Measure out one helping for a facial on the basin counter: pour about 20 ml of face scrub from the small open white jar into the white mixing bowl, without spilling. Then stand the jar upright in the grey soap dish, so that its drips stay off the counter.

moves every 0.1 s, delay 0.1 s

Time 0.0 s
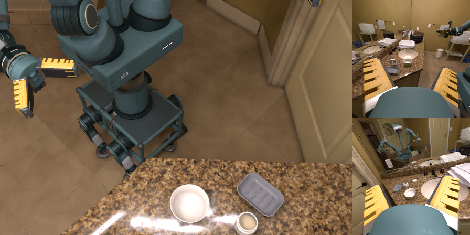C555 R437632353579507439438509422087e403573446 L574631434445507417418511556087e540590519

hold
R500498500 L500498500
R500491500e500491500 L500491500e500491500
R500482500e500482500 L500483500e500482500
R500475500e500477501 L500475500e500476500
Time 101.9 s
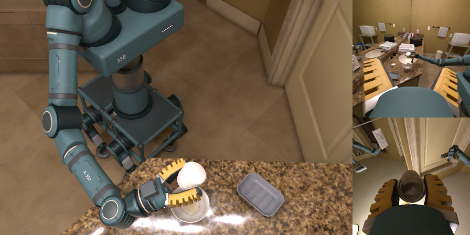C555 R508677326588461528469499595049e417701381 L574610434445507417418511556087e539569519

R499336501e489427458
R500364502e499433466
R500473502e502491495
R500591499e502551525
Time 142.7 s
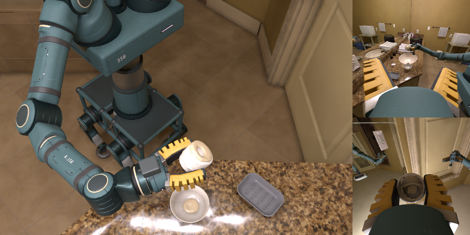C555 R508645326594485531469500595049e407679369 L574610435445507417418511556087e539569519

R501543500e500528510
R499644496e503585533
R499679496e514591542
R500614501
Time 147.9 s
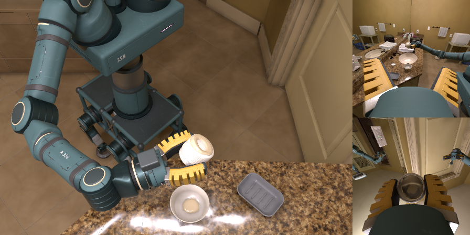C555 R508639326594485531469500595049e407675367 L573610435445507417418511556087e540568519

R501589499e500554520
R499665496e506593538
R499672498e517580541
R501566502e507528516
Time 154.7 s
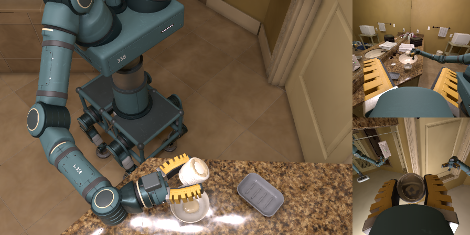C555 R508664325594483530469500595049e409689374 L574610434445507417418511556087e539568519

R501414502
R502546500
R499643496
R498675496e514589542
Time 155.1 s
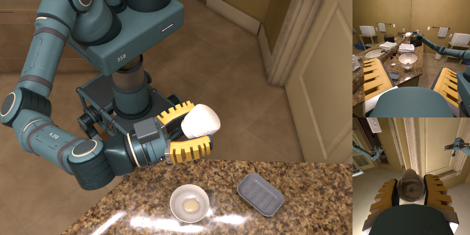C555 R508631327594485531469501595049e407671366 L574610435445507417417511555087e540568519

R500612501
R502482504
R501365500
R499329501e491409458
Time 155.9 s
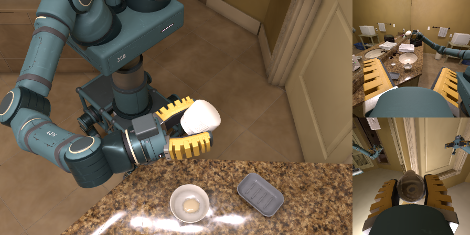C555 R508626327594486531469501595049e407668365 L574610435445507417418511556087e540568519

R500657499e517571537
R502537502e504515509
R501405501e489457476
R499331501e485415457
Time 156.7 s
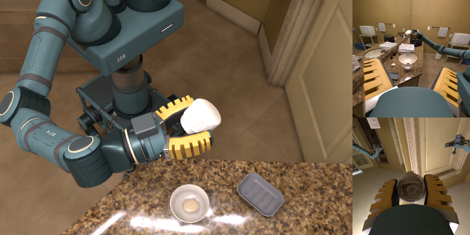C555 R508622327594486531469501595049e407665364 L574610435445507417418511556087e540568519

R499678497e516586543
R501592502e511541522
R502453503e495480489
R500390501e486450472
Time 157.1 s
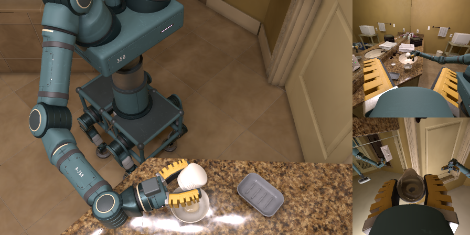C555 R508679326594482530469499595049e411696378 L574610434445507417418511556087e539569519

R498431503
R500485500
hold
hold
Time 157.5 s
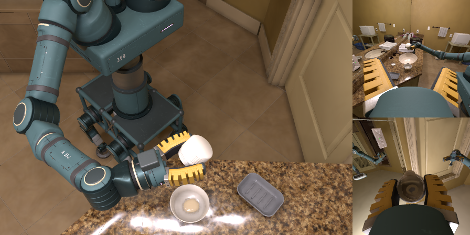C555 R508650326594485531469500595049e407682370 L574610435445507417417511555087e539569519

hold
hold
R500573498
R500622499
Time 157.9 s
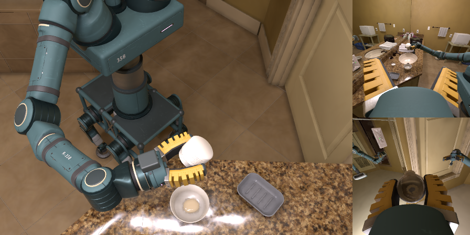C555 R508650326594484531469500595049e407682370 L574610435445507417418511556087e539569519

R500543500e505521512
R501406500e491459477
R500331502e487416458
R499341504e497411464
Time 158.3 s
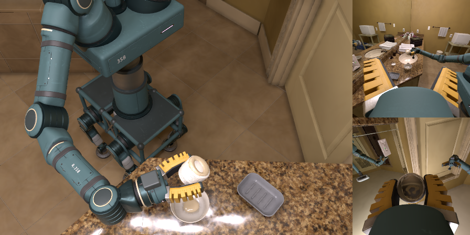C555 R508659325594483531469500595049e408687372 L574610433445507417418510556087e539569519

R500438501
R500571498
R499657495
R500678498e517586543
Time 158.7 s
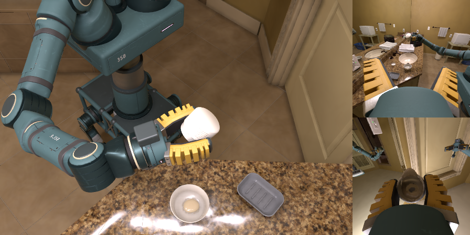C555 R508634326594485530469500595049e407673366 L574610435445507417418511556087e540568519

R501589502e512540522
R501453503e494480488
R500350500e484428461
R499327502e492406458
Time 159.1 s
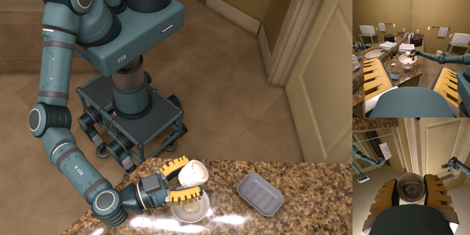C555 R508668325594483530469499595049e409691375 L574610434445507417417510556087e539569519

R500392502e500439477
R501518500e500513505
R500627496e502575529
R499674496e511590541
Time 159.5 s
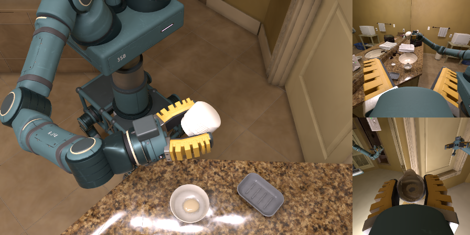C555 R508628327594486531469501595049e407669365 L574610435445507417418511556087e540568519

R500637501e514561533
R501505503e500501501
R500384501e487446470
R499327501e487411457
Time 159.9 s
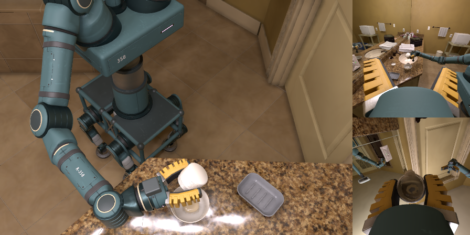C555 R508674326594482530469499595049e410694377 L574610434445507417417511556087e539569519

R499351502e497416467
R501466501e500482493
R501587499e500553520
R499663496e506591538
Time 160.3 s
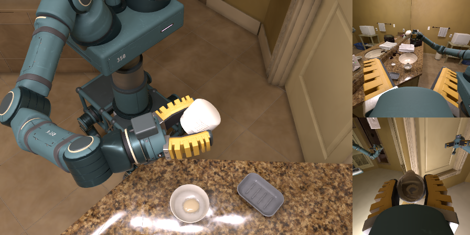C555 R508623327594486531469501595049e407666364 L574610435445507417418511556087e540568519

R499667498e517577540
R501561502e507526515
R501427503e491467482
R500337500e484420459
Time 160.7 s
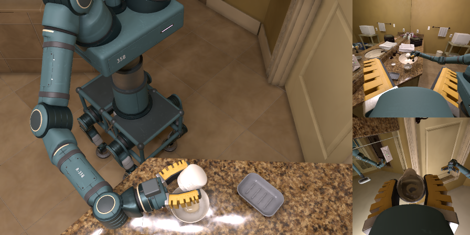C555 R508679326594482530469499595049e411696378 L574610434445507417418511556087e539569519

R499328502e494405460
R501416502
R501542500
R499643496
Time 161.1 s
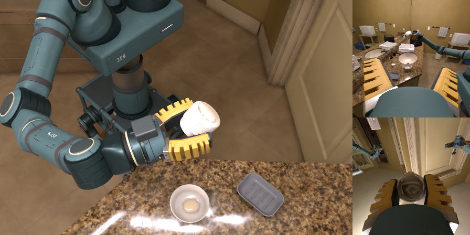C555 R508621327594486531469501595049e407665364 L574610435445507417418511556087e540568519

R499674496e514588542
R500614501
R502479503
R500366500e486436466
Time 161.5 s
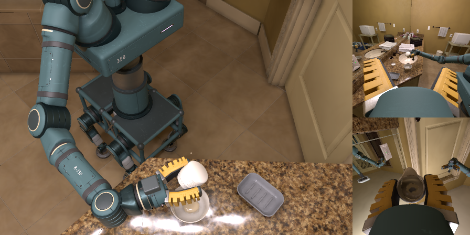C555 R508678326594482530469499595049e411696378 L574610434445507417418511556087e539569519

R499329501e490410459
R499369502e499426471
R501494501e499498499
R500609498e501566525
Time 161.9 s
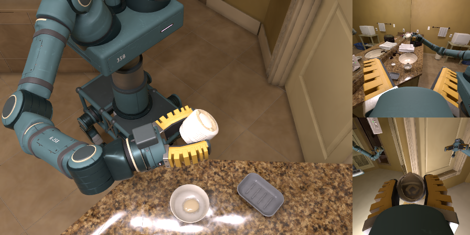C555 R508622326594485531469501595049e407666364 L573610435445507417418511556087e539568519

R499673496e509594541
R500658499e517572538
R502539503e504516509
R501402502e488455475
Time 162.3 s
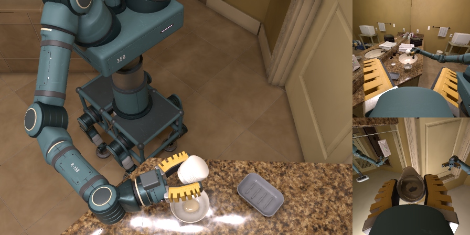C555 R508676325594483530469499595049e410694377 L573610434445507417418511556087e539569519

R499331501e485415457
R499339502e496409463
R501442501e500468488
R501565499e500541516
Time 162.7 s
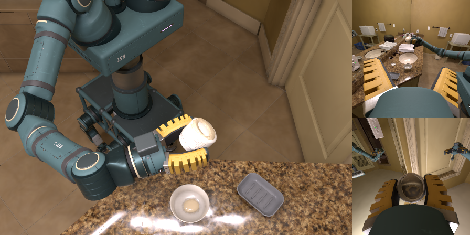C555 R508620326594485531469501595049e407665364 L573610435445507417418511556087e539568519

R499656496e504589537
R499676497e516584542
R501591502
R501451503
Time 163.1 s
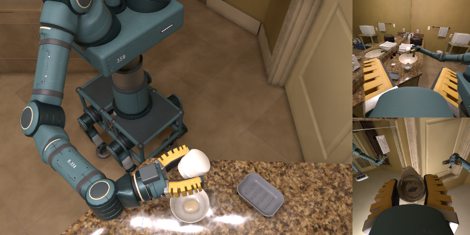C555 R508671325594483530469500595049e410692376 L573610434445507417418511556087e539568519

R500390502
R498436503
R500486500
hold
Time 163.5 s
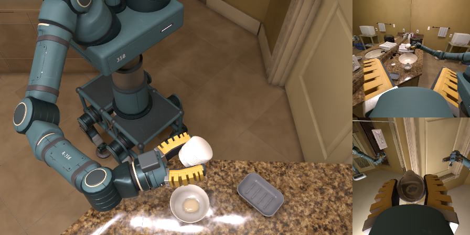C555 R508650327594485531469500595049e407682370 L573610435445507417418511556087e539568519

hold
hold
hold
hold
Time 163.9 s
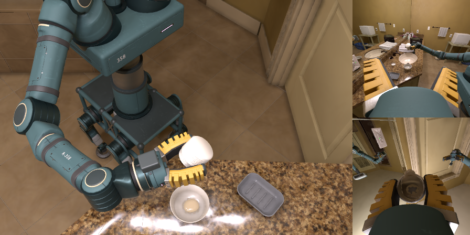C555 R508650326594484531469500595049e407682370 L573610435445507417418511556087e539569519

hold
hold
hold
hold
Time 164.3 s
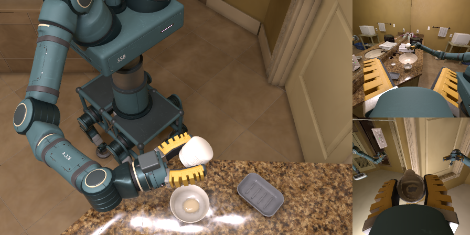C555 R508650326594484531469500595049e407682370 L574610434445507417418511556087e539569519

hold
hold
hold
hold
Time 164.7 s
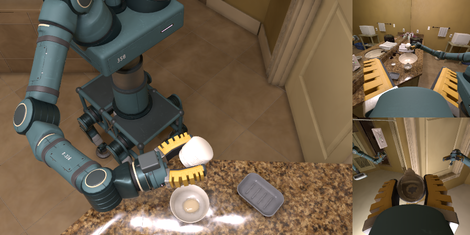C555 R508650326594484531469500595049e407682370 L574610434445507417418511556087e539569519

hold
hold
hold
hold
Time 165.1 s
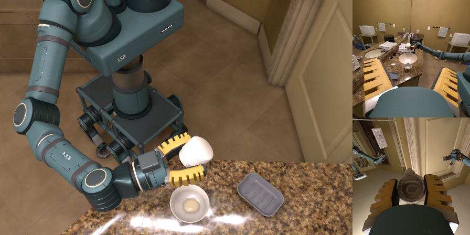C555 R508650326594484531469500595049e407682370 L574610434445507417418511556087e539569519

R500509500499500502500
R500518500499500504500
R500521500498500507500e498500500
R501517500497500510500e496494498
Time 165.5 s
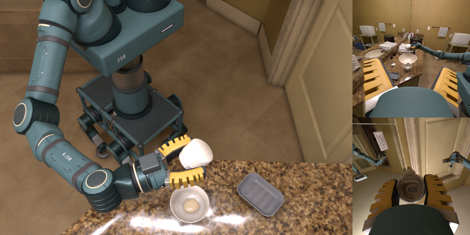C555 R508655326594488531469500595049e406683371 L574610434445507417418511556087e539569519

R501514500496500512500
R501523500496500512500
R501578499
R500617499
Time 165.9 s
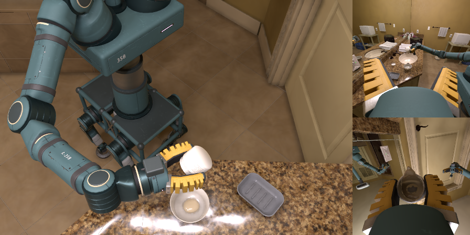C555 R508662326595503531469500595049e404679370 L574610434445507417418511556087e539568519

R500534500501500500500e504517508
R500405500e489457480
R500327502e486412462
R500337504e497408468
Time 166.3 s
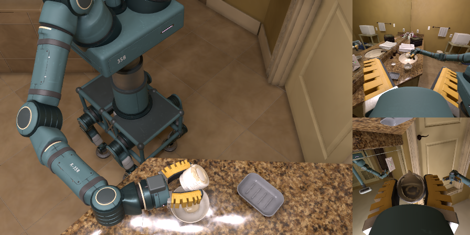C555 R509671325595504531469500595049e405683371 L574610433445507417418510556087e539568519

R501454501e501476492
R501584497e501552517
R499666496e506595534
R499675499e517586538
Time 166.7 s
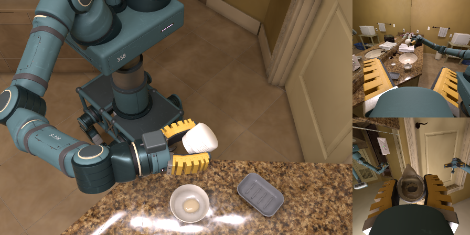C555 R509647326595506531469500595049e404670366 L574610435445507417417511555087e540568519

R501565503e507529514
R501428502e490465483
R499336499e484417463
R499328502e495404466
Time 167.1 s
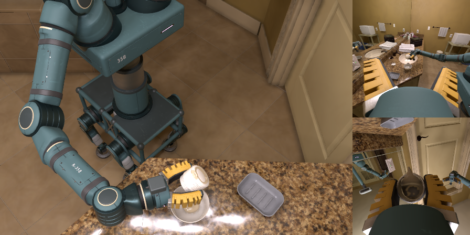C555 R509664325595505531469500595049e404675367 L574610434445507417418511556087e539569519

R501427502e500459487
R501560500e499537512
R499656496e504590531
R499677497e517589538
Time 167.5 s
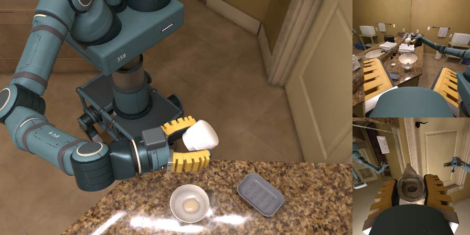C555 R509644327595506531469501595049e404669366 L574610435445507417417511555087e540568519

R501592502
R502448504
R499348500e483424465
R498324501e493404464
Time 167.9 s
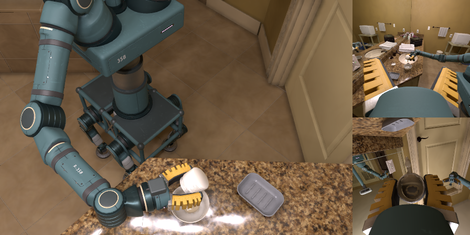C555 R509668326595505531469500595049e404677368 L574610434445507417418511556087e539568519

R500401502
R502530500
R500642497
R498680496e514594539
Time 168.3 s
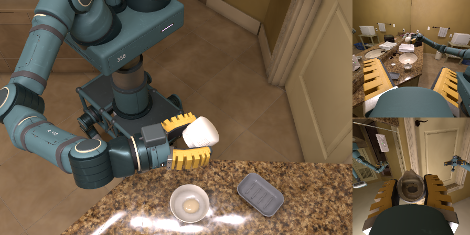C555 R509640327595507531469501595049e404666365 L574610435445507417418511556087e540568519

R500618501
R502480504
R500365501e484434469
R498324501e490406462
